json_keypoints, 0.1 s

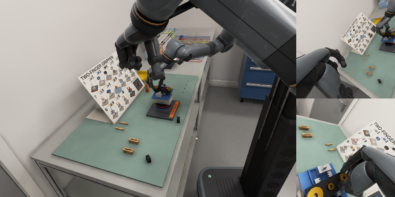R 488 -148 161, 6 3 -100, 95 29 7, 16, tips 16 28 123, 25 62 125, 6 60 124, -13 40 63. L 482 317 463, 0 -1 -100, -70 71 0, 32, tips 17 -13 109, 27 -79 110, 6 -44 75, -13 -40 67. Base. Camera 425 713 660, 11 -83 -55, -99 -7 -9
{"right": {"points": [480.5, -152.1, 280.3, 470.6, -153.7, 159.3, 505.1, -143.1, 161.8], "thumb": [16.2, 28.3, 123.4], "index": [24.8, 61.9, 125.4], "middle": [5.6, 60.2, 124.4], "ring": [-13.2, 40.5, 63.5]}, "left": {"points": [482.3, 317.2, 583.2, 464.1, 335.0, 463.1, 500.2, 298.2, 463.3], "thumb": [17.2, -13.3, 109.1], "index": [26.9, -78.8, 110.2], "middle": [5.6, -43.9, 74.7], "ring": [-13.1, -40.2, 66.6]}, "base": [0.0, 0.0, 0.000]}

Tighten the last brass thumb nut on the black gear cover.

{"right": {"points": [480.4, -151.1, 280.4, 477.6, -150.2, 159.9, 498.8, -147.0, 161.4], "thumb": [18.5, 47.6, 117.6], "index": [23.8, 48.9, 120.4], "middle": [5.6, 51.2, 120.4], "ring": [-13.2, 40.5, 60.5]}, "left": {"points": [482.6, 317.3, 583.0, 464.4, 335.2, 463.0, 500.6, 298.2, 463.1], "thumb": [17.2, -12.7, 109.5], "index": [27.0, -78.6, 110.3], "middle": [5.6, -43.9, 74.8], "ring": [-13.3, -40.2, 66.7]}}
